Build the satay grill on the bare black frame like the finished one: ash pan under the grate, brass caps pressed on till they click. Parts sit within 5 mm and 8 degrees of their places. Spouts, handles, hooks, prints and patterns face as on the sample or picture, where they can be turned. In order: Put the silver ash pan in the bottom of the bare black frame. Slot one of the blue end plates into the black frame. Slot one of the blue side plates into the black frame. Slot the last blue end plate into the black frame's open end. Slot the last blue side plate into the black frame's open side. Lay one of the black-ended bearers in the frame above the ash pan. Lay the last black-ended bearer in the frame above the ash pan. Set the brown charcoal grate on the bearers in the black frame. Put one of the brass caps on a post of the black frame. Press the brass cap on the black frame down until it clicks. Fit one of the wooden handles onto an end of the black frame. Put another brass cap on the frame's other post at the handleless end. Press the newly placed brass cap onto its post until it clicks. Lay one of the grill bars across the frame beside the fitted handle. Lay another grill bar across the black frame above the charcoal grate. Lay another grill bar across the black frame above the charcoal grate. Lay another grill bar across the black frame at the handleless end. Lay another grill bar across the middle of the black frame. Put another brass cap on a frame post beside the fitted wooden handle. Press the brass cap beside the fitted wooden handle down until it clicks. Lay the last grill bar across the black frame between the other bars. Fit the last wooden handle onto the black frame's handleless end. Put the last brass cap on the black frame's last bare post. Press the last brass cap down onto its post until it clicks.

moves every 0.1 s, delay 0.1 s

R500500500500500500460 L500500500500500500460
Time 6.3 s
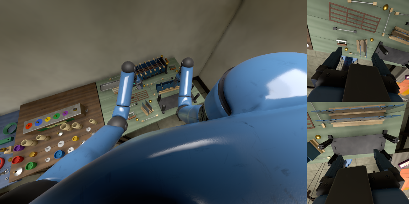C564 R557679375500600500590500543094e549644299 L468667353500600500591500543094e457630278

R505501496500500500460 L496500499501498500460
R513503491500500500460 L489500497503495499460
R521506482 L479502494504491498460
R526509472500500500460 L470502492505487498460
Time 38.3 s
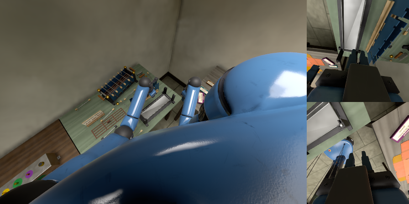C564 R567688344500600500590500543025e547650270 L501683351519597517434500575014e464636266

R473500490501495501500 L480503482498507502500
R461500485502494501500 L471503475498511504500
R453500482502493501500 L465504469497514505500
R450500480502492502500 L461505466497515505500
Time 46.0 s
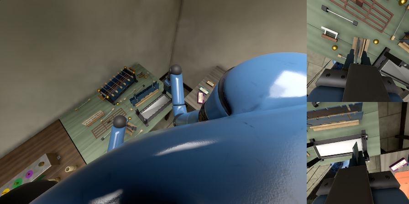C564 R533679369490599510573500568007e544648287 L444698291481598510548500588024e447649206

R516513513
R505514504
R501509500
hold
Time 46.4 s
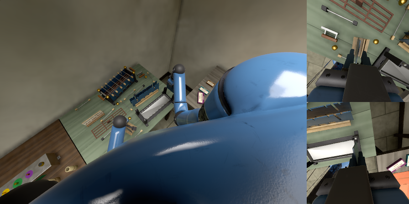C564 R539685374491599510575500566007e545647291 L444698291481598510548501588024e447649206

hold
hold
R500500500
hold
hold
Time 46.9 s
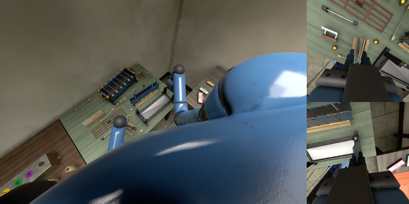C564 R539685374491599510575500566007e546647290 L444698291481598510548501588024e447649206

hold
R499500500
R499503500
R499504500
R500504500
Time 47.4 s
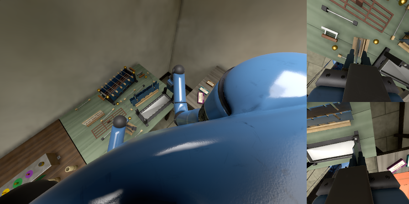C564 R539686374491599510575500566007e546647290 L444698291481598510548501588024e447649207

R500503500
R500502500
R499502501
R498502502
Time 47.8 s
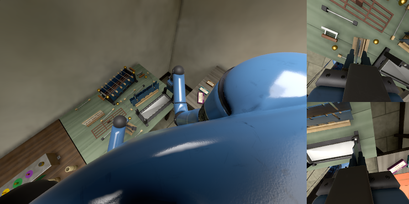C564 R539688374491599510575500566007e546647290 L444698291481598510548501588024e447649207

R498502502
R499503501
R500504501
R500504501
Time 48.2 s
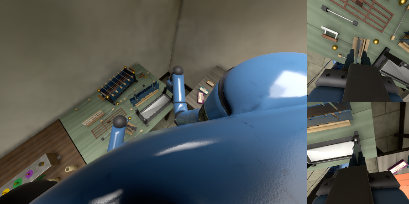C564 R538689375492599510575500566007e545647291 L444698291481598510548501588024e447649207

R500504500
hold
hold
hold
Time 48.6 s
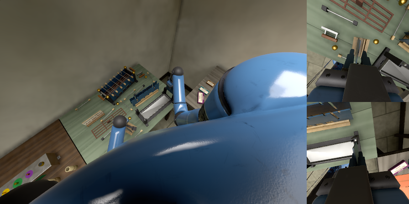C564 R538691375492599510575500566007e545647290 L444698291481598510548501588024e447649207

R500501500502500502500
R501505499504500504500
R501513499504500504500
R500520499503500502500
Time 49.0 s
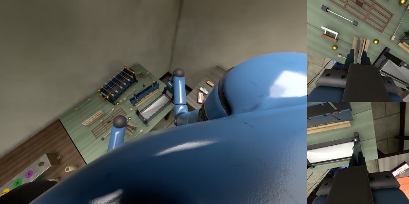C564 R539693374488598514575500566007e546648288 L444698291481598510548501588024e447649207

R500526500
R500530500
R500531500
R500529500
